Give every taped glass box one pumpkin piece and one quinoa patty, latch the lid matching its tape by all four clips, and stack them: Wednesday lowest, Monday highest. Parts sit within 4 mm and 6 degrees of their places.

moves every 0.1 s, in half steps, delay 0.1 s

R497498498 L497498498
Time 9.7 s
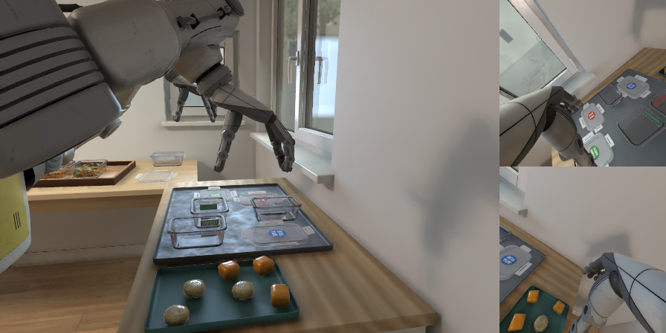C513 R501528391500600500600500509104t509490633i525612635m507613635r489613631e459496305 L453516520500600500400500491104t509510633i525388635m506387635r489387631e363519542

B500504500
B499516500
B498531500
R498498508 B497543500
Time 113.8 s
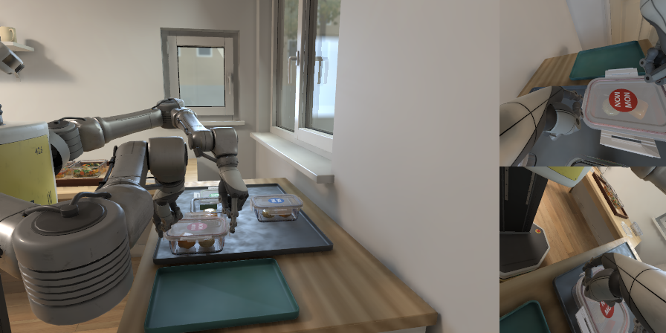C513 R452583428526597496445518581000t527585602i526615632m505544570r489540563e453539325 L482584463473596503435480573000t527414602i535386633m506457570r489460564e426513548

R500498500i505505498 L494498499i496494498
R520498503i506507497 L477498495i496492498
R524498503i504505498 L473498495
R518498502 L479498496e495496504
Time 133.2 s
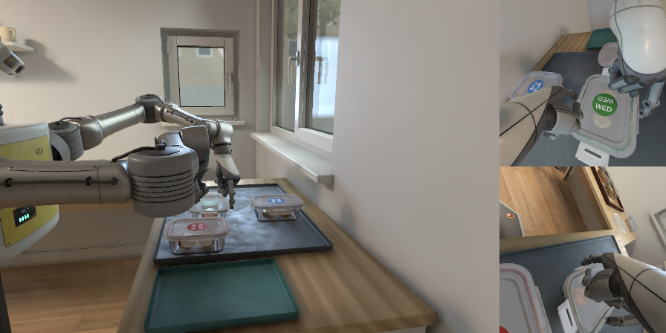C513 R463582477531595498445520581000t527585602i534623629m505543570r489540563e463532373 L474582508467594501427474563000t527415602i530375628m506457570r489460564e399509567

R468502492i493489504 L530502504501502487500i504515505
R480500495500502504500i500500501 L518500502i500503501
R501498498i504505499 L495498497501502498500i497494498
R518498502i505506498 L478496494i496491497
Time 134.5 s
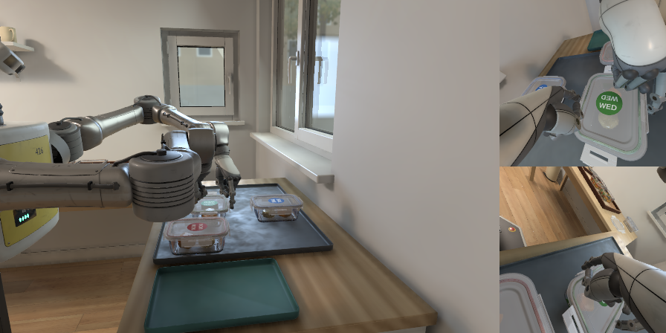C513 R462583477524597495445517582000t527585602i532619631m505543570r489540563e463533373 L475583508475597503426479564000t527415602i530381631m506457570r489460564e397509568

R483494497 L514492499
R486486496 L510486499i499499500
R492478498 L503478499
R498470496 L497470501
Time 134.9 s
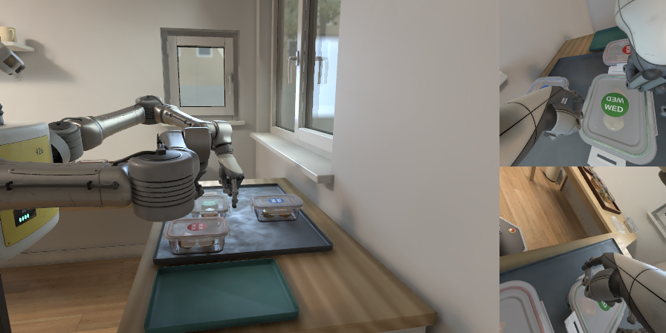C513 R459581477524597495445517582000t527585602i531619631m505543570r489540563e463531373 L478582508474597503427479565000t527415602i531381631m506457570r489460564e399509568

R502466492500502500500 L491466504499498497500e490484501
R520466475501508506500 L471466517497496493500
R538472453501514510500 L447472536496492491500
R557484434502520515500e500502439 L425484553493490489500
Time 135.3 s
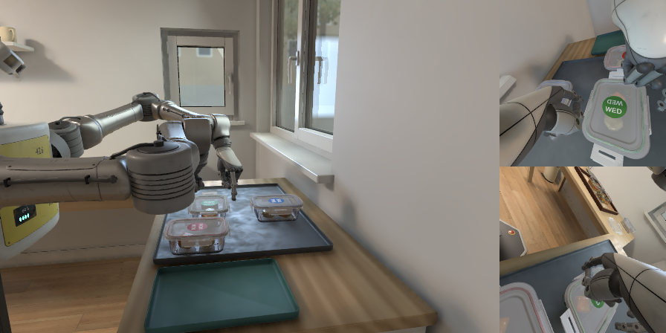C513 R462575473521598495448515584000t527585602i531619631m505543570r489540563e463528368 L474575511478597501425482563000t527415602i531381631m506457570r489460564e389506571

R569494423504522517500e498508431 L415496562492488486500
R567500422504522517500 L415502562492488486500
R559506431503520514500 L423508553493488489500
R544518447501516510500 L444520541495492492500
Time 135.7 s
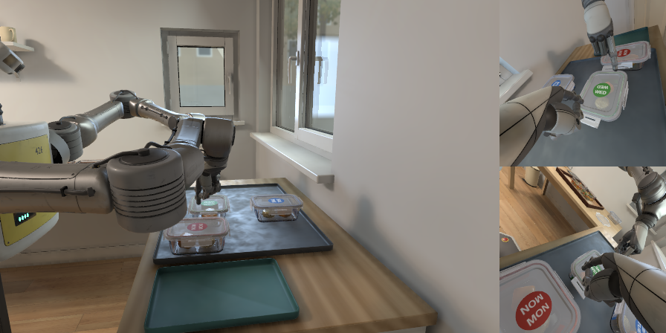C513 R475574458508600496461507592000t527585602i531619631m505543570r489540563e462531352 L458575524488599494418494557000t527415602i531381631m506457570r489460563e361504576

R526532465500510507500 L466534528498496496500
R514540481 L484540514
R504538493 L493538503
R497530505501500498500 L499530490500500500500i500501500
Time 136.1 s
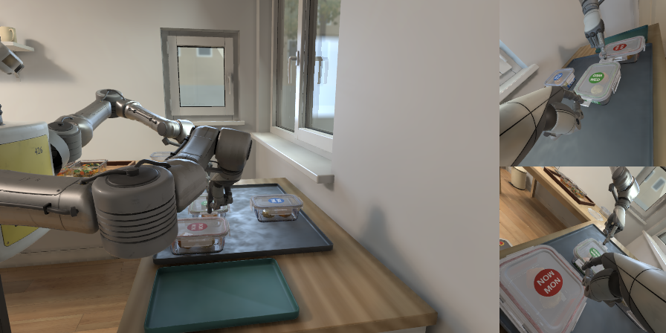C513 R481581451503600496466505594000t527585602i531619631m505543570r489540563e461536349 L452582529492599492416498555000t527415602i531380631m506457570r489460563e357504576

R495522516503500499500 L500522481498500499500
R493514524512500500500 L501512472489500498500
R494510529520500503500 L503510464480500497500i503498499
R494506529524500503500 L505508461476502497500i504496499
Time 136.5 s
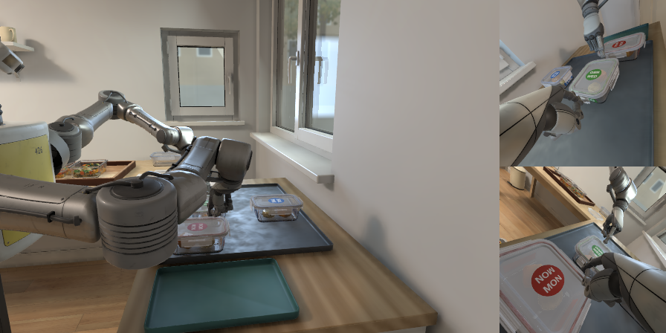C513 R480585455503600502466500594000t527585602i531610634m505543570r489540563e461542349 L452586526493599486416502554000t527415602i526386633m506457570r489460563e358505576

R494506529524502503500i499512496 L504506463476504497500i508493498
Ri500520494 Li511493498
R499502506499502497500i501527493 L499502483501506503500i515482495
R499498490483502497500i501531491e508466514 L493500500517508506500i517481494
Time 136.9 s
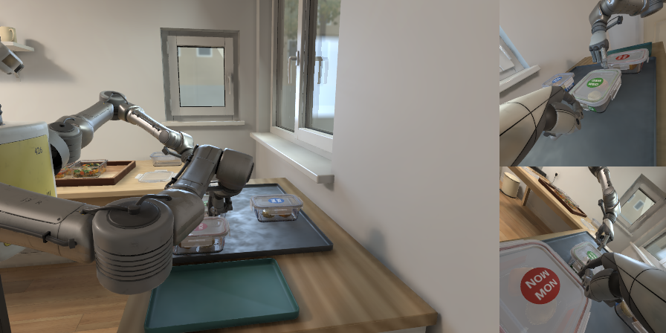C513 R479586459501599514465487593000t527585602i533597636m505543570r489540563e460546348 L453586523496596474414511551000t527415602i520399635m506457570r489460563e358506576

R500494477473504495500i499531490 L492496516529508506500i518477492
R501492468474504496500i497526491 L493494524527506505500i516480492
R501492468482502496500i496520492 L493494524518506504500i513484493
R499492478i496515493 L496494514i508489495
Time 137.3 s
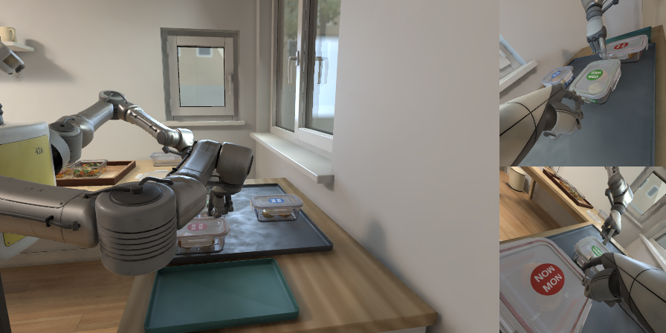C513 R481586452503600498466503594000t527585602i531623629m505543570r489540563e461538348 L452587529492599489415499553000t527415602i535379630m506457570r489460563e357505576

Ri498510495 L500494504i505492495
Ri499503499 L501494498503502499500i502494497
Ri499503498 Li501495497
R497498505i499499500 L500496488i499496498
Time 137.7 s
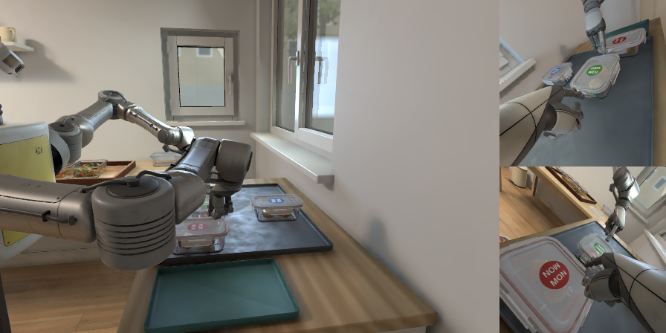C513 R481585450504600496466505594000t527585602i528630627m505543570r489540563e461538348 L451586531491599492416497554000t527415602i539373627m506457570r489460563e357505576

R497498512i500498500 L502496482i499497499
R497498517 L502498478i499499499
R497498517i501502499 L503498476i500499500
R497500512i502504498 Li501500500
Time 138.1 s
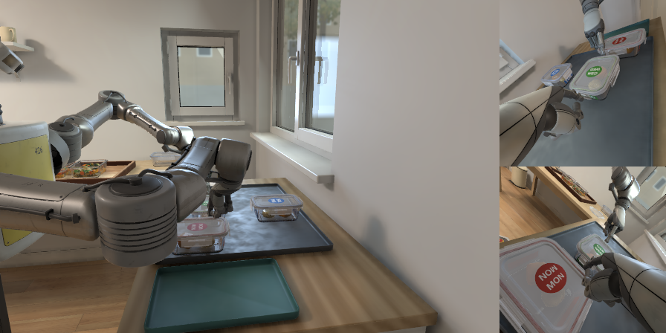C513 R480585453504600496466505594000t527585602i529620630m505543570r489540563e462538350 L452586528492599492415497553000t527415602i532378629m506457570r489460563e358505576

Ri502505498 Li503499500
hold
hold
R497498498 L498498496
R498498492i500508497 L497498501i505497498
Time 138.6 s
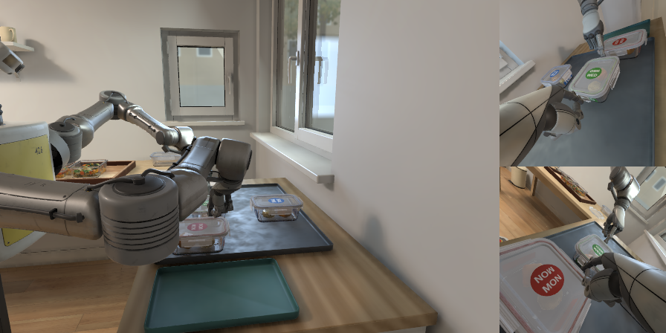C513 R480585454504600496466505594000t527585602i531617631m505543570r489540563e462538351 L452586527492599492415497553000t527415602i530382632m506457570r489460563e358505576

R498496487i500508497 L497496505i505497498
R499492483 L496492510
R499486486 L498486508
R500482493i500497501 L498480503i498501501
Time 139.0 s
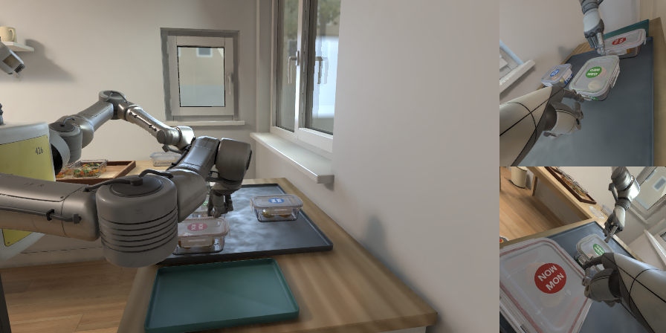C513 R480584451504600496466505594000t527585602i531625629m505543570r489540563e461537348 L451585529492599492416497554000t527415602i535379630m506457570r489460563e357505576

R499476497i500495502 L497474501i496502501
R499470497i500495502 L500468500i497503501
R503460499 L508458498498498499500
R512456500503502502500 L522454495497494501500
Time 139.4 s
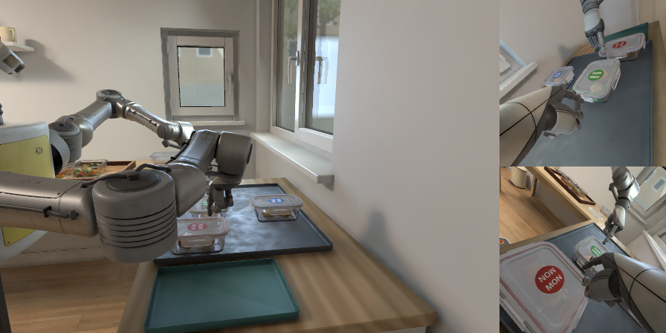C513 R481579451504600496466505594000t527585602i531620631m505543570r489540563e461534349 L452580530492599492416497554000t527415602i532381631m506457570r489460563e356503576

R530468504509508505500 L552464492494488501500
R550488507513510506500 L582480489493480500500
R560502509515512507500e503516514 L602492487491476499500e588510495
R562508510517512506500e502518515 L608498489491474499500
